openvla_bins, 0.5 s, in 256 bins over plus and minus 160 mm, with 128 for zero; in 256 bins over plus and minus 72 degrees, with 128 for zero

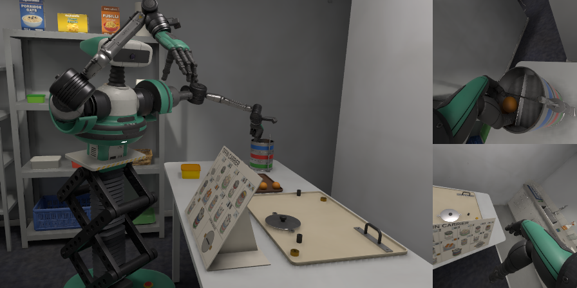R -112 -199 1073, -3 98 21, 82 15 -55, 96, tips 15 -12 123, 21 106 124, 4 106 125, -13 107 122, -28 104 102. L 226 -5 2032, -20 94 27, -37 19 -91, 27, tips 15 -17 125, 15 -75 125, 7 -44 71, -10 -41 61, -22 -41 56. Base. Camera 1312, 3 -98 -21

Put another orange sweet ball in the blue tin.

128 128 128 128 128 128 255 128 128 128 128 128 128 128 128 128 128 128 128 128 128 128 129 94 79 127 130 127 82 128 130 128 128 124 128 128 128 129 127 128 130 128 128 130 128 128 128
